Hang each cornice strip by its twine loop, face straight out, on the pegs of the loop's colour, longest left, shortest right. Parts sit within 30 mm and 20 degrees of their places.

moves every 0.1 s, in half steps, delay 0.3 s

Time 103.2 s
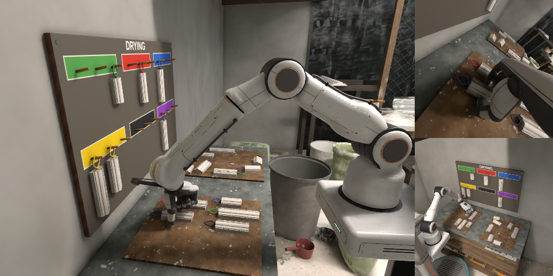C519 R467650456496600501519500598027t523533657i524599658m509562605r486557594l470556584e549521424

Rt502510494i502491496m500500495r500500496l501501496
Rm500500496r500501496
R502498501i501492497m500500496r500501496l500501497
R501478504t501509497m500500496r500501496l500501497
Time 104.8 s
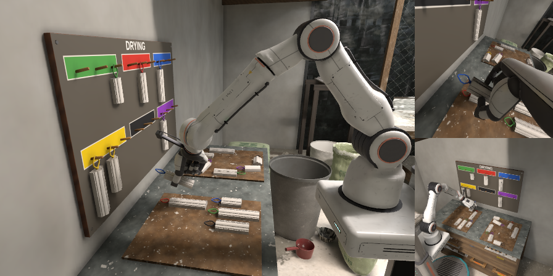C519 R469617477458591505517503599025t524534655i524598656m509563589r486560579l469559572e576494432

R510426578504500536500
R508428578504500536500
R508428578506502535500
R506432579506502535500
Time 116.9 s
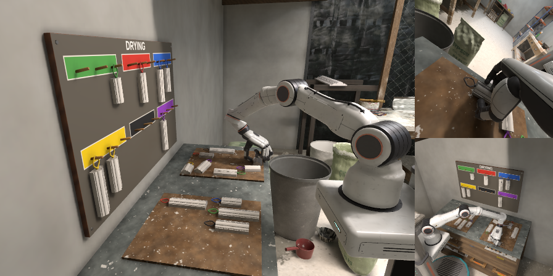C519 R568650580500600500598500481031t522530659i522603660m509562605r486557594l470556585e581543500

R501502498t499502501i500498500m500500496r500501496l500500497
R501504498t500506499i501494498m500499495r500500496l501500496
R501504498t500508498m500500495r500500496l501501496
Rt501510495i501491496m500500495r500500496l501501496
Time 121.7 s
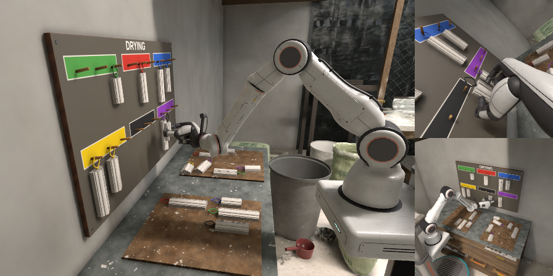C519 R450586530402501519519502598025t523535655i524598656m509564589r486562579l468559572e564510456

R486500503
R473500507
R465502508
R465502508502500500500
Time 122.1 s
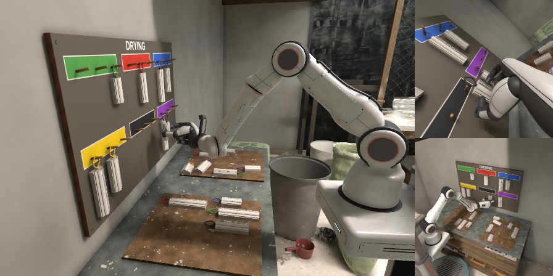C519 R449586530402500519519502598025t523535655i524598656m509564589r486562579l468559572e563511457

R465504506
R466510506
R476518504
R488520501
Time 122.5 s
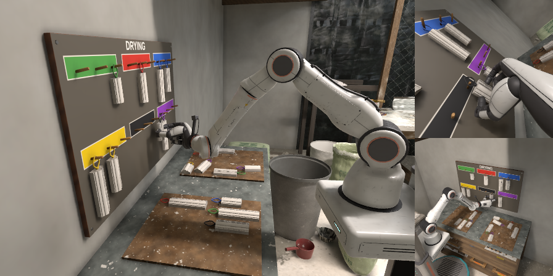C519 R440587532402500518518501598025t523535655i524598656m509564589r486562579l468559572e559516458

R498514499
hold
hold
hold
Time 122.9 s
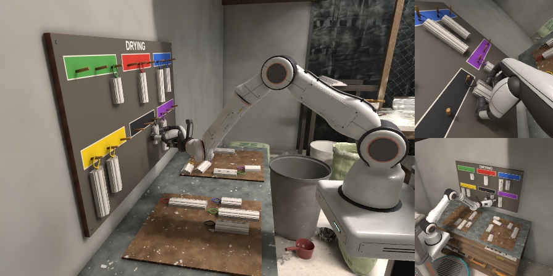C519 R436591533402500519519501598025t523535655i524598656m509564589r486562579l468559572e556521458

hold
R502498500t501504499i501496499
Rt500501500i500499500
Rt500499500i500501500
Rt500499500i500502500
Rt500498500i500502500
Rt499498502i499502502
hold
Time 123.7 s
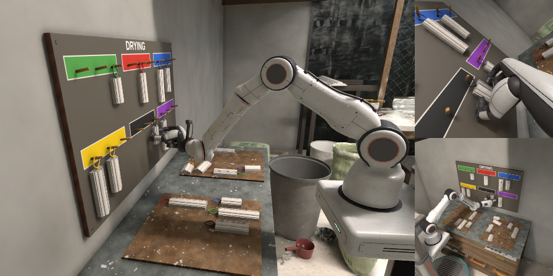C519 R437591533402500519519501598028t523533655i524600656m509564589r486562579l468559572e556521458

Rt500499501m500499505r500499502l500499502
Rm500498510r500497508l501497508
Rm500497511r500498505l501498505
R504498499m500500508r500498508l502497505
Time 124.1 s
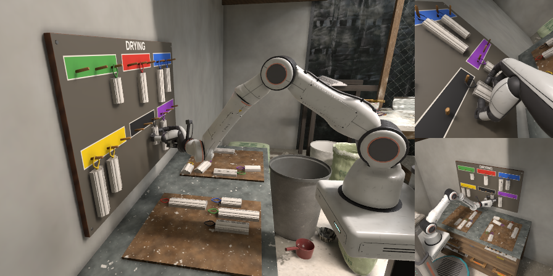C519 R437591533402500519519501598031t522531657i523602658m509564590r486561580l468559572e556521458

Rm500500506r500498507l502498504
R506498499
Rr500500503l500500503
Rm500500501r500500502
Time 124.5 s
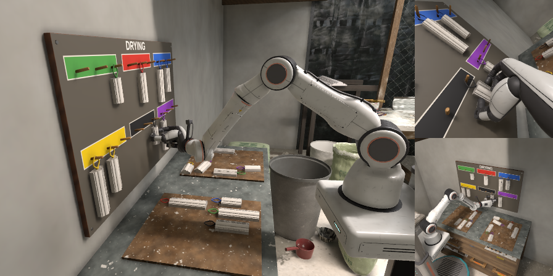C519 R437591533402500519519501598030t523530656i523602658m509562603r486558590l470555580e556520458

Rl500501502
hold
R509498496t499498504i499502503
R525498492499500496500
R538498487497500488500
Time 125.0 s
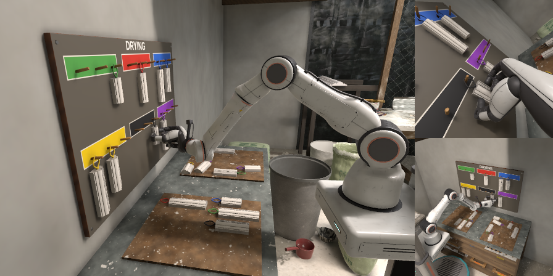C519 R437591533402500519519501598030t523530656i523602658m509562605r486557594l470555584e557520458

R541498484495500479500
R541502482495500470500
R538506479494500466500
R535512475494500465500
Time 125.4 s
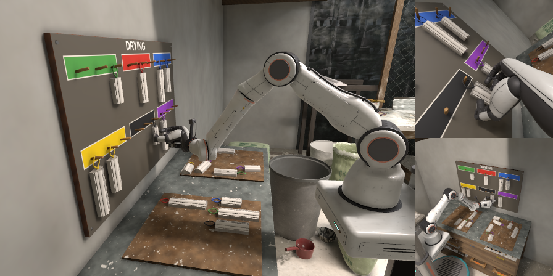C519 R443592531402506519519501598033t522528660i522604661m509562605r486557594l470555584e561513457

R535514473493500463500
R536518469493498463500
R535522465494498465500
R534528463492500465500
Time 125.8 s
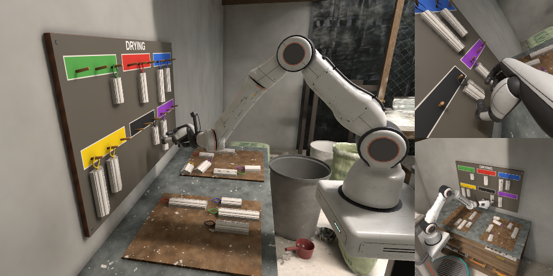C519 R451596526407531518519501598033t522529660i522604661m509562605r486557594l470555584e569503452

R531532460491500463500
R532534453493500463500
R531538449493500463500
R530540444493500463500
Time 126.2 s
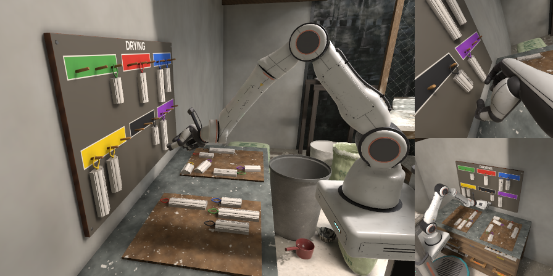C519 R459603519418555516519501598033t522529660i522604661m509562605r486557594l470555584e575497447

R527544440493500463500
R524544439492500465500
R524544437491500463500
R522542437493500463500
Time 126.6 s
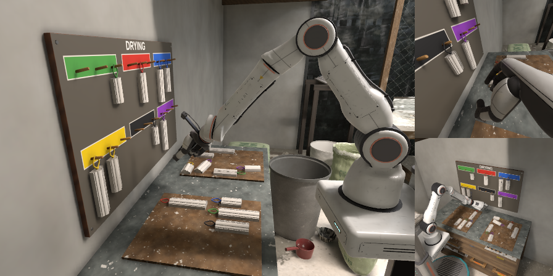C519 R466612507436576513520500598033t522529660i522604661m509562605r486557594l470555584e575496442

R518542436493498463500
R514540439491498463500
R511538444491500461500
R507534451491500463500
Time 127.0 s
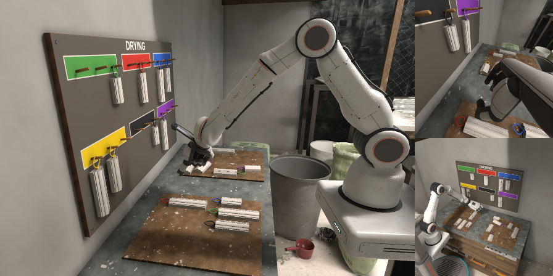C519 R472622494457590509520499598033t522529660i522604661m509562605r486557594l470555584e571498438

R506532455491500463500
R504530464492500467500
R502530475493498473500
R501522487496498482500
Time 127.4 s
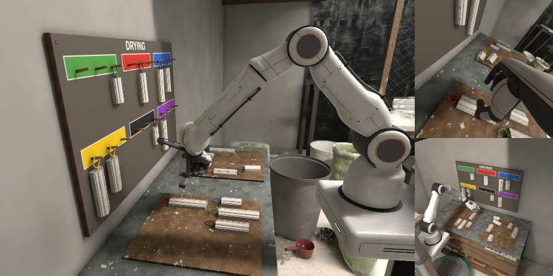C519 R475631482483598504520500598033t522529660i522604661m509562605r486557594l470555584e563505435

R503510495
hold
hold
hold
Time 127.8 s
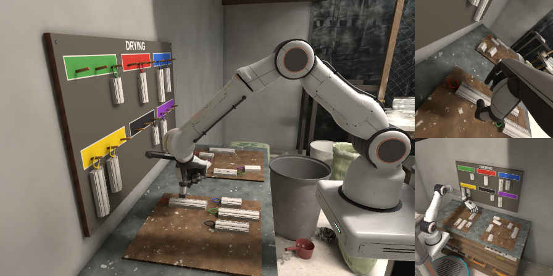C519 R476636477500600501519499598033t522529660i522604661m509562605r486557594l470555584e557511434

hold
hold
R500500502
R501500504
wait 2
